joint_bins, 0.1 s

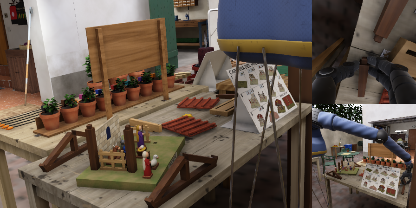R joints 66 56 -109 39 -38 28 -24, 784 -849 26, 24 13 -96, -38 92 3, 16, tips 0 -21 176, 15 16 178, -15 20 178. Torso joints 911. Base. Camera -355 817 554, 73 -64 -26, -67 -73 -9

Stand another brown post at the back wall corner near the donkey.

128 128 128 129 128 128 128 0 128 130 127 128 126 128 128 127 128 128 128 128 128
